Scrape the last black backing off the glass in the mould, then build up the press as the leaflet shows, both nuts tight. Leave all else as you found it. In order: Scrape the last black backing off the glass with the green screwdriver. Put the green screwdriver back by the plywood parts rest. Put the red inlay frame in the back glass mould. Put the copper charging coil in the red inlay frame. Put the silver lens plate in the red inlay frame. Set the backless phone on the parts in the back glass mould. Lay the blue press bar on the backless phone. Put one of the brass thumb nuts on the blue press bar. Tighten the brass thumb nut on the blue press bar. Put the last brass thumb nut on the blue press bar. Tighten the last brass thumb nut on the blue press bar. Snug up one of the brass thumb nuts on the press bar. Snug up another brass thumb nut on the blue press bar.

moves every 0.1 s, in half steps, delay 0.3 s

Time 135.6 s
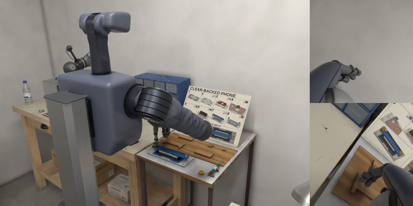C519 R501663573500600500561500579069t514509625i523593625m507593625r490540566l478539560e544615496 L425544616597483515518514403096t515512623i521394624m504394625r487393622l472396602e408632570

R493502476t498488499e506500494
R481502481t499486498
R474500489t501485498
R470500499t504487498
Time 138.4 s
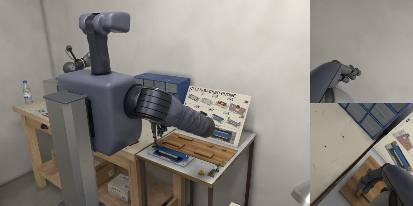C519 R495659573501600500537500593040t515520625i523575625m507574625r490540566l478539560e548611496 L424544616597483515518514402096t515512623i521394624m504394625r487393622l472396602e407632570

R498500488500466500500
R498500488500466500500
R498500490500466500500t500499500e524478487
R498500490500466500500e522476489
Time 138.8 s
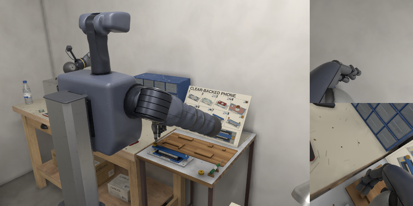C519 R495659570501600500511500599037t515521624i523573625m507573625r490540566l479539559e553609492 L424544616597483515518514402096t515512623i521394624m504394625r487393622l472396602e407632570

R498500490500466502500e520478489
R496500490500466502500
R498500490500466500500
R496500490500464500500
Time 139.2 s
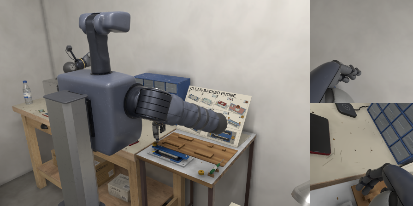C519 R494659568500600500484500599038t515520624i523573625m507573625r490540566l479539559e558604489 L424544616597483515518514402096t515512623i521394624m504394625r487393622l472396602e407632570

R498500490500464500500
R498500490500466500500
R496500490498466500500
R496500490498466500500
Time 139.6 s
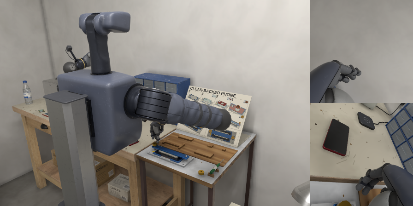C519 R493659566501600501458500591038t515520624i523573625m507573625r490540566l479539559e561599488 L424544616597483515518514402096t515512623i521394624m504394625r487393622l472396602e407632570

R496500490500464500500
R498500490500464500500
R498500488500466500500e502480508
R498498490500466502500e500484508
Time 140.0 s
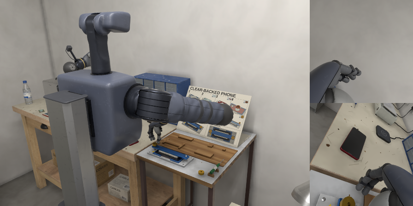C519 R492659564501600500436500577038t515520624i523573625m507573625r490540566l479539559e562594489 L424544616597483515518514403096t515512623i521394624m504394625r487393622l472396602e407632570

R498500490500466500500
R496500492500468500500
R496506492500474500500
R500520496500486500500
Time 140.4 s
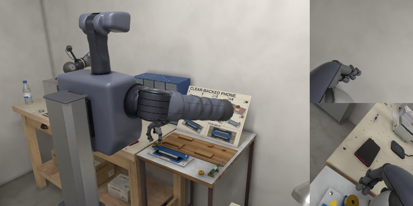C519 R492659562500600500418500557038t515520624i523573625m507573625r490540566l479539559e562591491 L424544616597483515518514403096t515512623i521394624m504394625r487393622l472396602e407632570

R500524498
R500514498500498500500
hold
hold
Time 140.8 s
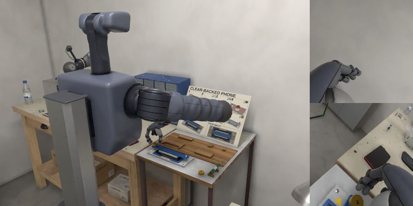C519 R491663561500600500412500547038t515520624i523573625m507573625r490540566l479539559e561594492 L424544616597483515518514402096t515512623i521394624m504394625r487393622l472396602e407632570

Rt500503500i500497500m500497500
Rt500505500i500495500m500495500
Rt500505500i500495500m500495500
Rt500505500i500495500m500495500
Rt500504500i500495500m500495500
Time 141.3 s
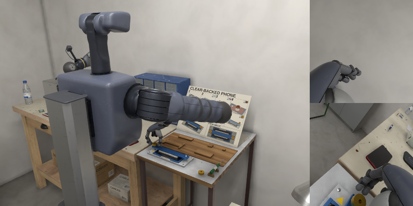C519 R491663560500600500411500546035t515522624i523572625m507571625r490540566l479539559e561594491 L424544616597483515518514403096t515512623i521394624m504394625r487393622l472396602e407632570

Rt500504500i500495500m500495500
R500500500t500499500i500495500m500499500
Rt500504499i500498499m500497499
Rt502519494i499492497m499490496r500500498l500501499
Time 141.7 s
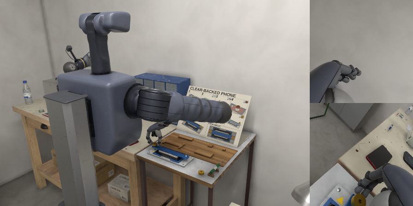C519 R491663560500600500411500546024t515527625i523565626m507566626r490540566l479539559e561594491 L424544616597483515518514403096t515512623i521394624m504394625r487393622l472396602e407632570

Rt503533487i498485494m499484493r500500497l500500497
Rt504539483i497482493m499481491r500500497
Rt504537483i497482493r500500497l501500497
Rr500500497
Rr500500497l501501498
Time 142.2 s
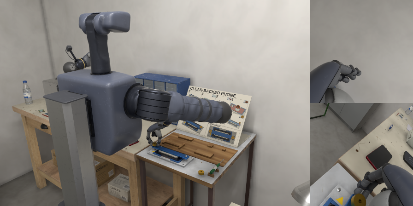C519 R491663560500600500411500546019t516529624i524563625m506564625r490540564l479539557e561594491 L424544616597483515518514402096t515512623i521394624m504394625r487393622l472396602e407632570

Ri497481493r500500497l500500498
R500500500500502500500
R498500500500514500500r500501497l500500498
R498500500500528500500
